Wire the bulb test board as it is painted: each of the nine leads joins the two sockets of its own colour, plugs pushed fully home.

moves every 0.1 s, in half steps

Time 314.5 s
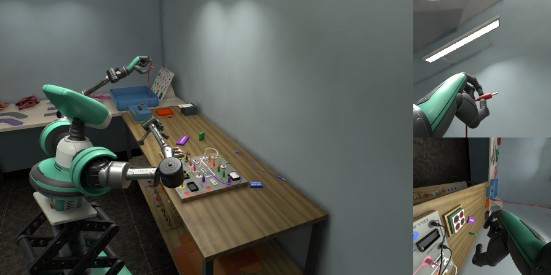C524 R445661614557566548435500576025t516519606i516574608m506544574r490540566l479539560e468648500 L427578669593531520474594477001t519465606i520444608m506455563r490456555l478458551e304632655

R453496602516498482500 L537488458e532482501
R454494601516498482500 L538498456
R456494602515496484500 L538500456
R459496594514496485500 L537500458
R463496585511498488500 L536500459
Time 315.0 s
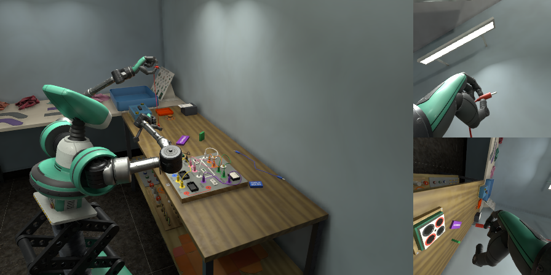C524 R432659643564550558433500574025t516519606i516574608m506544574r490540566l479539560e465648526 L438576657593531520474594477001t519465606i519444607m506455563r490456555l478458551e313629656

R471496566506500492500 L530498463
R481498546 L527498468
R492498524501500498500 L521500476
L516498482
L507498490
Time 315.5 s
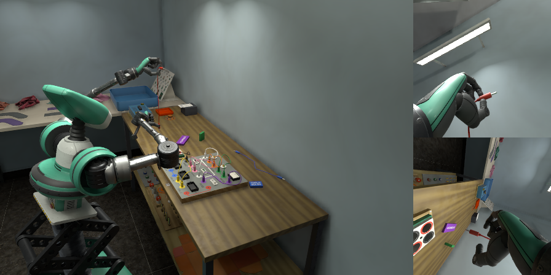C524 R429658651566547559433500574025t516519606i516574608m506544574r490540566l479539560e460648537 L444576651593530521474594477001t519465606i519444607m506455563r490456555l478458551e320628656

R501500498
hold
hold
hold
hold
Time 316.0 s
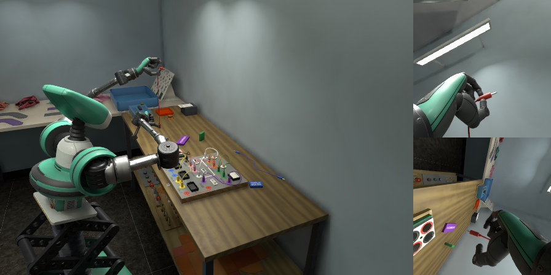C524 R429658651566547559433500574025t516519606i516574608m506544574r490540566l479539560e461648537 L444576650593530520474594477001t519465606i519444607m506455563r490456555l478458551e321628656

R501498498
hold
R501498498
hold
hold
L500500497
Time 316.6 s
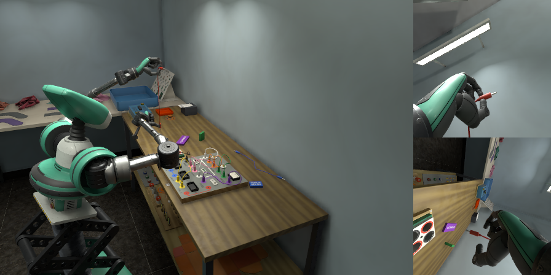C524 R429658651566547559433500574025t516519606i516574608m506544574r490540566l479539560e461648536 L444576650593530520474594477001t519465606i519444607m506455563r490456555l478458551e321628656

hold
hold
hold
hold
hold
L500498500
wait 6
R503506512t501505500i501495500
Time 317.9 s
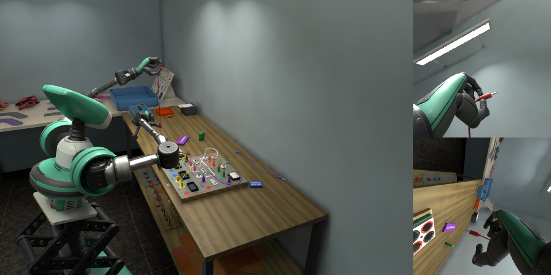C524 R429658651566547559433500574025t516519606i516574608m506544574r490540566l479539560e461648536 L444576650593530520474594477001t519465606i519444607m506455563r490456555l478458551e321628656

R507514528501500498500
R513522542504500495500t500504500i500495500e489508522
R522524551508500493500i500496500e488510523
R525516546t500502500
R523508532t500502500
